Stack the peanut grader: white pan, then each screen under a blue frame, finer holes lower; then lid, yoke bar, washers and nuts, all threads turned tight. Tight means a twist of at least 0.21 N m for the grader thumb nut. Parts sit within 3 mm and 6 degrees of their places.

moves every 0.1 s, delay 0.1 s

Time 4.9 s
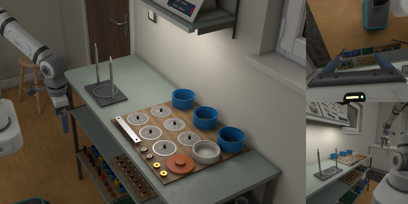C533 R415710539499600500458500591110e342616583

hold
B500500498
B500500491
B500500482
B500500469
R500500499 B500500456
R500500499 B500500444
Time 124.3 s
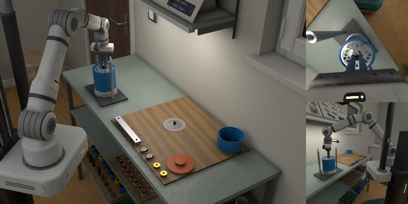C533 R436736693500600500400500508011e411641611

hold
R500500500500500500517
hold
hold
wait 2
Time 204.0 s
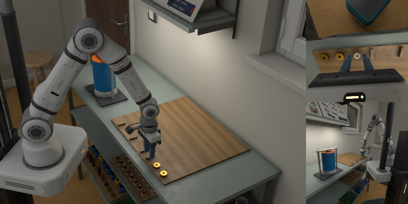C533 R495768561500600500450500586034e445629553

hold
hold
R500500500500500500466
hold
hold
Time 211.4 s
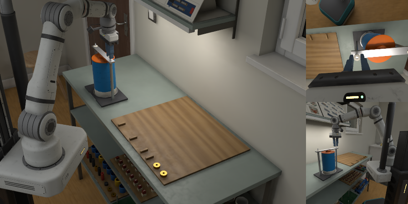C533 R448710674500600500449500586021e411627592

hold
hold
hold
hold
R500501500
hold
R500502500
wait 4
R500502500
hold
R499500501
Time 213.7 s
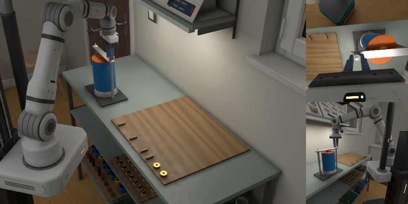C533 R448712674500600500449500586021e411627592

hold
R500502500
R500502500
R500502500
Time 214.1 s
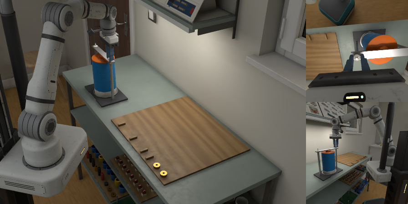C533 R448713674500600500449500586021e411628592

R500502500
R500502500
R500502500
R500502500
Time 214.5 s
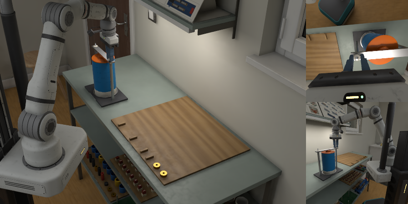C533 R448714674500600500449500586021e411628592

R500502500
R500502500
hold
R500502500
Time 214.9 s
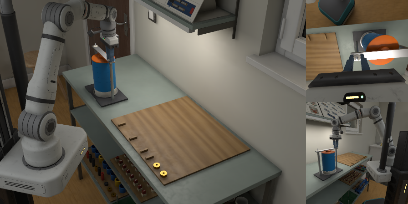C533 R448714674500600500449500586021e412628592

R500502500
hold
R500503500
hold
hold
R500502500
hold
hold
R500500500
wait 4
R500500500500500500510
R500500500500500500505
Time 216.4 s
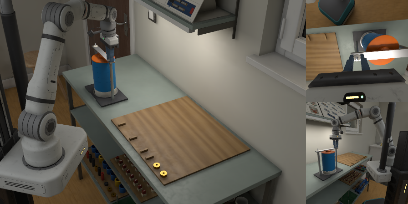C533 R448714674500600500449500586021e412628592

hold
hold
R500500501
R499500503
R499500502
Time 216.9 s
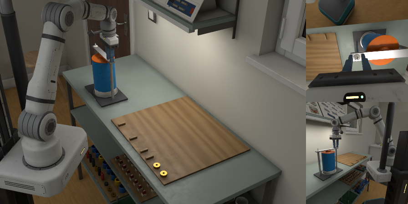C533 R448714674500600500449500586026e412628592

R501500497
R502494495
R501482498
R501473498
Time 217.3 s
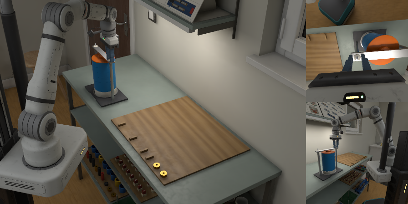C533 R448714673500600499449501586026e412628592

R504475491
R510483477500500500516
R517492462
R521500453
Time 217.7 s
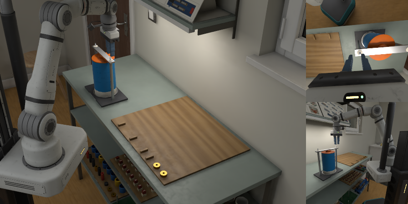C533 R451704668500600500449500586026e411624584

R523507449
R523513449
R523518449
R523521450
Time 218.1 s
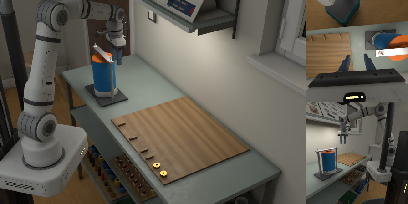C533 R460708647500600500449500586042e410619573

R522523450
R521523451
R521523451
R521523451
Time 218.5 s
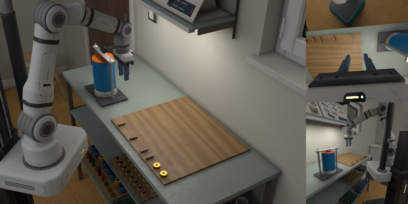C533 R468716630500600500449500586042e411618567

R521524451499500499500
R521524451
R520524451
R521524451
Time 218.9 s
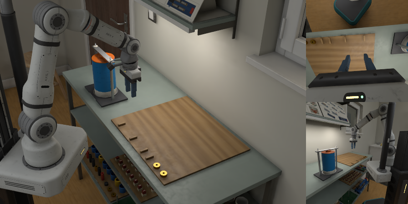C533 R476725610500600500449500586042e413617562

R521524451
R521524451
R521524451
R521524451
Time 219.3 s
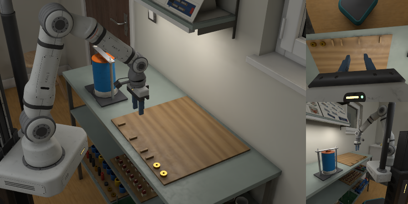C533 R484735591500600500449500586042e419618558

R521524451
R520525451
R520525451
R521526451
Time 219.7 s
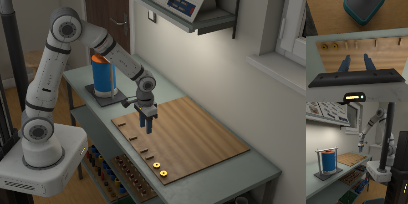C533 R493746569500600500449499586042e431622553

R521526452
R519526457
R515524466
R511518477
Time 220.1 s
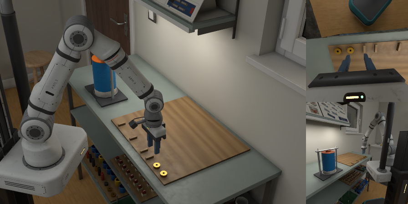C533 R501757550500600501449499586042e442627547

R505509489
hold
hold
hold
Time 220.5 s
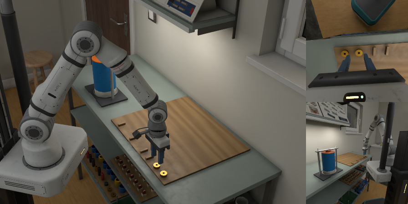C533 R503760546500600500449500586042e444629546

hold
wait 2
R499508502500501500500
R499517505
R498523505
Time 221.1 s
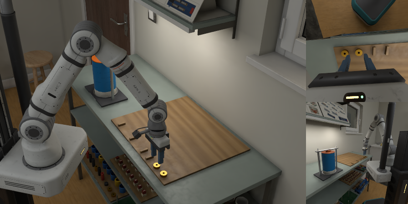C533 R503762547500600500450500586042e446630546

R499522503
R499518501
R499513501
R500507501
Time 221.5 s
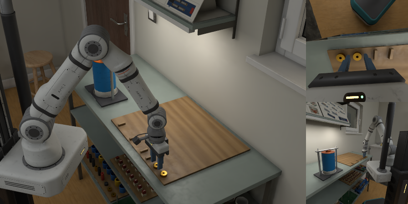C533 R502770548500600500450500586042e452634547

hold
hold
R500500500500500500460
R500500500500500500460
R500500500500500500460
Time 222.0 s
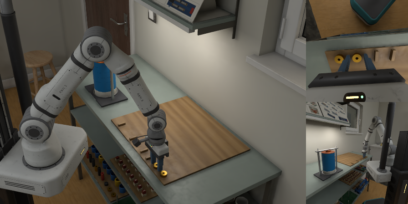C533 R502772548500600500450500586042e452634547

R500499500500500500462
hold
hold
R499498499
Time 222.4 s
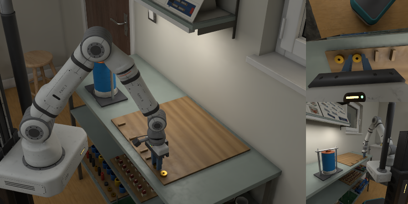C533 R502772548500600500450500586027e452634547

R499491500
R500482500
R500478500
R500480500
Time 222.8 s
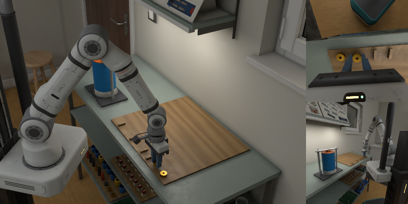C533 R502766548500600500450500586027e448631547

R500488500
hold
R500499500
hold
hold
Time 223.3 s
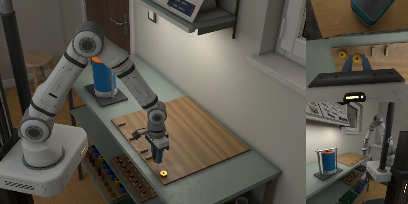C533 R502763548500600500450500586027e446630547

R493492511
R486484523
R478477535
R474476541
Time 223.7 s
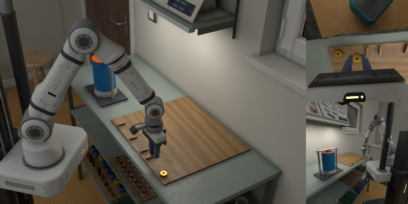C533 R498758556500600500450501586027e439626550

R472476545
R472476546
R471475546
R471476546
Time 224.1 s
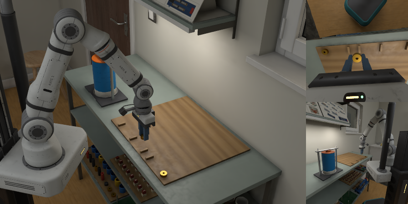C533 R488749571500600499450501586027e429621555

R471476547
R472476547
R472476546
R472477546
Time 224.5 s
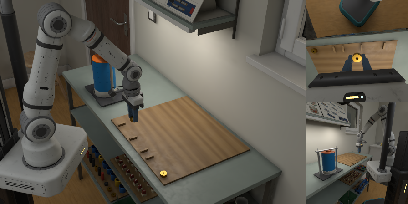C533 R476740590501600499450501586027e417618558

R471477547
R471476547
R471476546
R472476546
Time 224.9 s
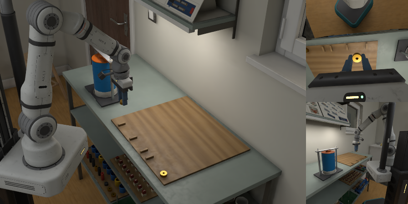C533 R465730608501600499450501586027e409616559

R472477547
R473477549
R474479550
R476481551501500501500
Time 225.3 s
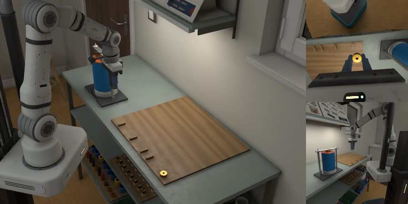C533 R454721627501600499450501587027e405616562

R478483552
R480484553
R481486554
R481487555
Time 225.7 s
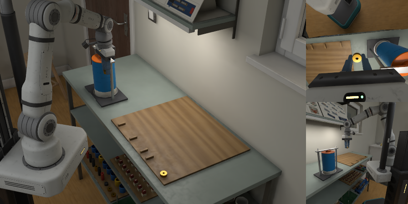C533 R445714647501600499450501587027e405618570

R482488555
R483488555
R484489555
R484489556
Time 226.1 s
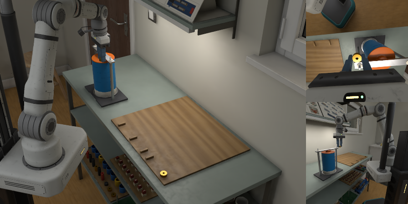C533 R438710669500600499450501587027e406623584

R483490556
R483490555
R483491555
R484492554
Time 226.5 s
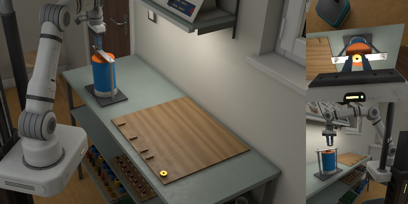C533 R431705692501600499450501587027e406632601

R485495551
R487498544
R491506530
R496513516
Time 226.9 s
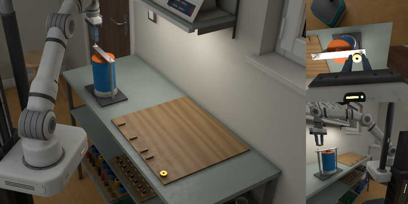C533 R425704711501600499450501587027e406647618

R499511505
hold
hold
R500499500
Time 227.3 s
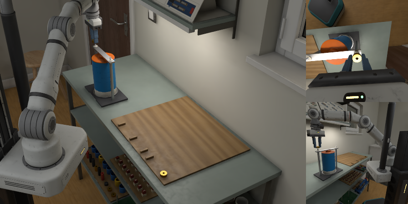C533 R424708713501600500450500587027e406652622

hold
hold
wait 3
R501501500500499500500
R501502499
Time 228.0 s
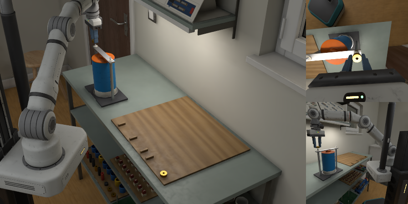C533 R425707714501600500450500587027e406652622

R502504499
R501504499
R500505500
R500505500
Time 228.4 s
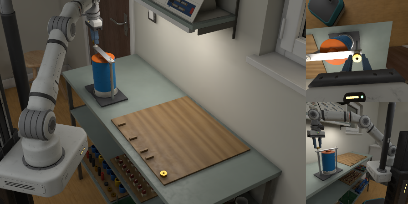C533 R425709713500600500449501586027e406652622

R500505500
R500505500
R500504500
R500504500
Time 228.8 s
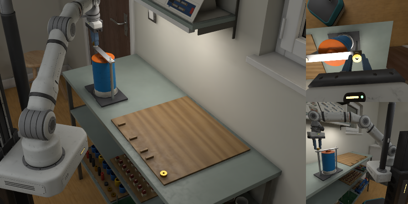C533 R425711713501600500449500586027e406652622

hold
hold
R500501500500523501500
R500501500500545501500
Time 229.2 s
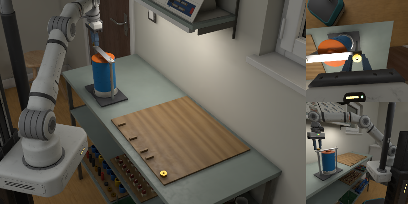C533 R425712713501600500451501587027e406652622

R500501500500558501500
R500501500500559500500
R500501500500559501500
R500501500500559501500
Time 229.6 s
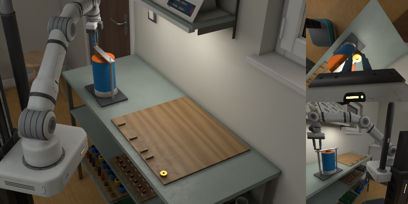C533 R425712713500600500536500593027e406652622

R500501500500559501500
R500501500500559500500
R500501500500559500500
R500501500500556501500
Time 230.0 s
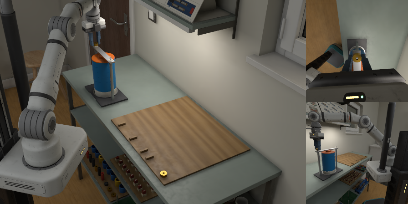C533 R425712714500600500592500538027e406652622

R500501500500537501500
hold
hold
hold
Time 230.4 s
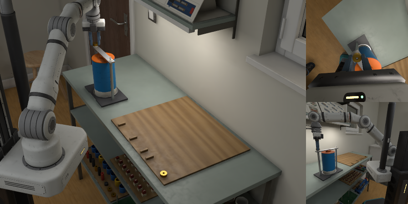C533 R425712714500600500600500507027e406652622

R500501500500500500510
R500501500500500500508
hold
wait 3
R500500500500488500500
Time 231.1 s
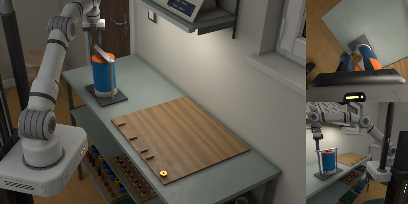C533 R425712714500600500600500507035e406652622

R500499499500466500500
R500499499500448500500
R500499500500442500500
R500500500500441499500
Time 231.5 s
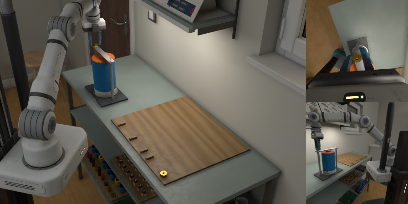C533 R425712713500600500590500544035e406652622

R500500500500441499500
R500500500500440500500
R500500500500440500500
R500501500500441500500
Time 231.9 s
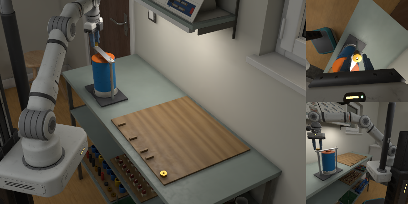C533 R425712713500600500529500596035e406652622

R500499499500441499500
R500499500500441499500
R500500500500441500500
R500500500500441500500
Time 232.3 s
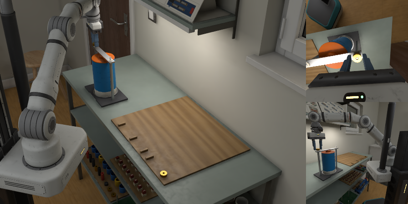C533 R425712713501600500449500586035e406652622

R500500500500441500500
R500499500501440499500
R500500500500440500500
R500500500500441500500
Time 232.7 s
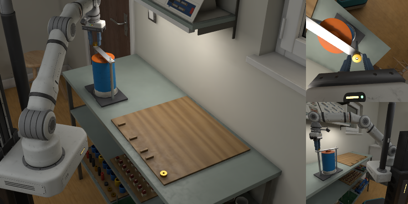C533 R425712714500600500401500511035e406652622

R500501500500441499500
R500500500501441499500
R500499499501441499500
R500499499500441500500
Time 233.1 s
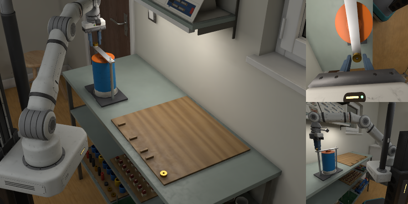C533 R425712713500600501424500435035e406651622

R501500500500441499500
R500500500500441499500
R500500500500440499500
R500500500500440500500
